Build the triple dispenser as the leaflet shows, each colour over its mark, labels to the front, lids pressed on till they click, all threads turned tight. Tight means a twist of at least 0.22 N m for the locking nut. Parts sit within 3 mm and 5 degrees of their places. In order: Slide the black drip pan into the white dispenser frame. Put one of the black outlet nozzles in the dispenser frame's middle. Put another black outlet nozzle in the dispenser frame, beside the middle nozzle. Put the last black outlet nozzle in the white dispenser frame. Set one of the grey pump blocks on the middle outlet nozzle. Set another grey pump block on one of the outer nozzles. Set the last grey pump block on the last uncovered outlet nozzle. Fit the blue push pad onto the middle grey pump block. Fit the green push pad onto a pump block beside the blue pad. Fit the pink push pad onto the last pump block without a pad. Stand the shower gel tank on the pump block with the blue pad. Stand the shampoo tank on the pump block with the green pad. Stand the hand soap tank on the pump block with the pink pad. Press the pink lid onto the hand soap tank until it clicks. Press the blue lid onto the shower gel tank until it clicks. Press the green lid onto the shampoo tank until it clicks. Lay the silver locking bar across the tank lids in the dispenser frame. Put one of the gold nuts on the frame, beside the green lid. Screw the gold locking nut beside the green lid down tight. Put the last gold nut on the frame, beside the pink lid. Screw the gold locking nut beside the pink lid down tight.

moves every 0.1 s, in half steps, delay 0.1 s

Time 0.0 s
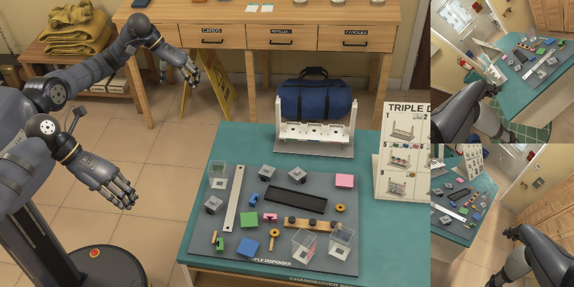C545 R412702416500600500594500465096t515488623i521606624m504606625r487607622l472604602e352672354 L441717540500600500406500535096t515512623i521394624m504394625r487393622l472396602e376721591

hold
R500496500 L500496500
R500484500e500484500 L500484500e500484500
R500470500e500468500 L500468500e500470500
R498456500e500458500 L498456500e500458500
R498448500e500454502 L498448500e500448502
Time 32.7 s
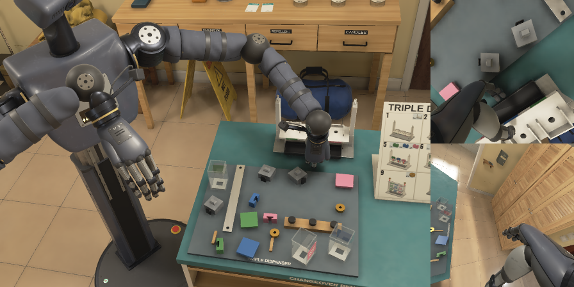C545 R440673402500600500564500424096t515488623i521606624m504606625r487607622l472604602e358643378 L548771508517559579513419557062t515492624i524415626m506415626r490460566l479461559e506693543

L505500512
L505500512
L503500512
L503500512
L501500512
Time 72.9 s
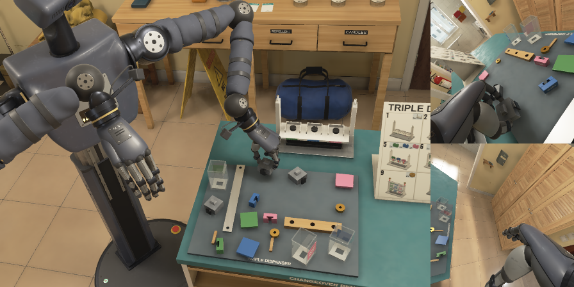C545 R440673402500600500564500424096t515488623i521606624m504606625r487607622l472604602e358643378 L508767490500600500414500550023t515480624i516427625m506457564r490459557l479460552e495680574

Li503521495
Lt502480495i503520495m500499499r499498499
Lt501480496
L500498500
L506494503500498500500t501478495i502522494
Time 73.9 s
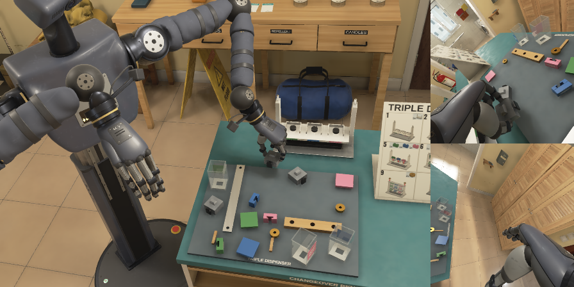C545 R440673402500600500564500424096t515488623i521606624m504606625r487607622l472604602e357643378 L516761494499600500412500547024t515480624i515427625m506455562r490457556l478459551e493674577

L590476568500486500500
L591486576498482500500e478466524
L587496581498480498500t502479495i503521495
L581502579500480498500
L565506573502482500500
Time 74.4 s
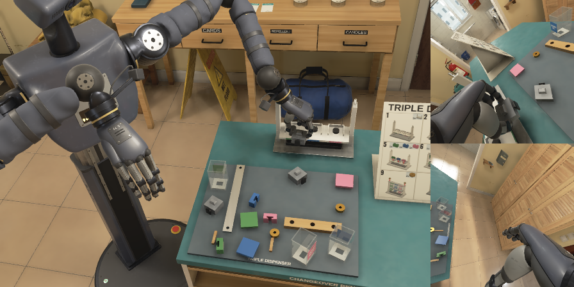C545 R440673402500600500564500424096t515488623i521606624m504606625r487607622l472604602e357643378 L539756512500600498406500534024t515480624i515427625m506455562r490457556l478459551e488664583

L549506556500486500500
L531506537500490500500
L516504521500494500500
L505502508
L502500504500498498500
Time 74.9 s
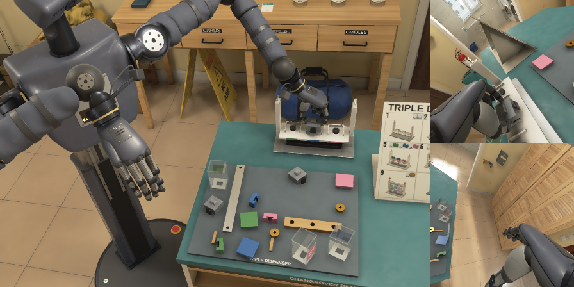C545 R440673402500600500564500424096t515488623i521606624m504606625r487607622l472604602e357643378 L551758525499600498403500523024t515480624i516427625m506455562r490457556l478459551e488662583

hold
hold
hold
hold
L500502500502498502500
L500506500
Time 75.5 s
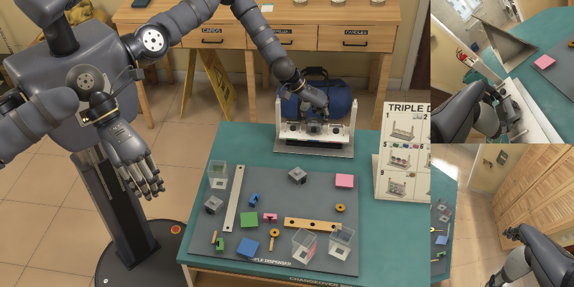C545 R440673402500600500564500424096t515488623i521606624m504606625r487607622l472604602e357643378 L552758526500600498403500522024t515480624i516427625m506455562r490457556l478459551e488662583

L500508500
L500508500
L498510500
L498510500
L500508498
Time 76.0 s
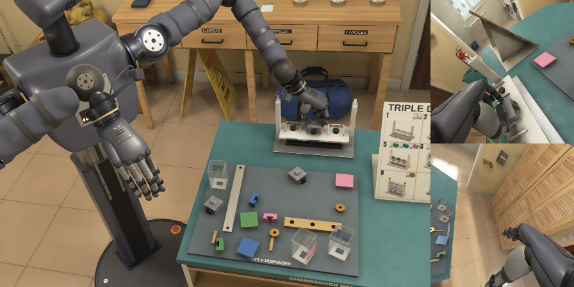C545 R440673402500600500564500424096t515488623i521606624m504606625r487607622l472604602e358643378 L552761526499600499402499522024t515480624i516427625m506455562r490457556l478459551e488663583

L500508498
L500508500
hold
hold
Lt502484497i501516497
Lt500495499i500506499
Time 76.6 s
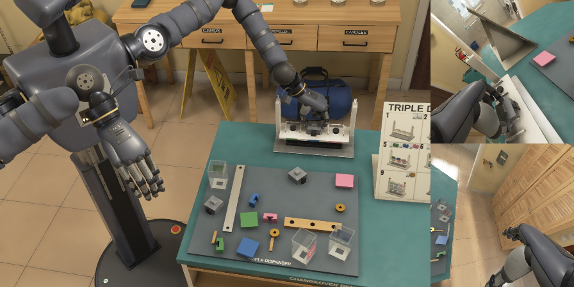C545 R440673402500600500564500424096t515488623i521606624m504606625r487607622l472604602e357643378 L552762526499600499402499522024t515480624i516427625m506455562r490457556l478459551e489665582

L500498500t500501500i500499500
Lt500502500i501498500
L500496500t500503500i501497500
Lt500504500i500496500
L500490500t500504500m500501505r500502504l500500503
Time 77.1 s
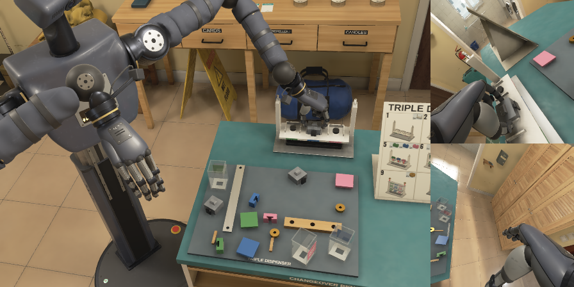C545 R440673402500600500564500424096t515488623i521606624m504606625r487607622l472604602e357643378 L552762526499600499402499522028t515483624i516424625m506455562r490457556l478459551e489664582

L498488496500502500500t500502500m500502507r500501504l500501503
L493492487502508500500m500501508r500502507l501502506
L485500471506514499500m500500506r500500504
L476508450510526499500m500500505r500500504l500500503
L468514431514536497500t500504500i499496500r500500502l500500502
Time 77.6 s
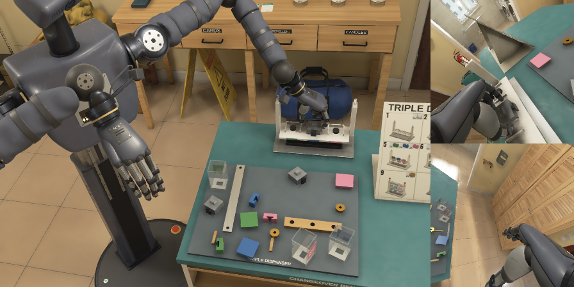C545 R440673402500600500564500424096t515488623i521606624m504606625r487607622l472604602e358643378 L550760523499600501404499527032t515486624i516421625m506456571r490459562l479460557e489664582

L458520409518546494500t500506500i499494500r500500502l500500502
L453522396519554492500i500494500l501501502
L450520392519554492500i500497500r500501501
L455516396517548490500r500501501
L462514411511538493500
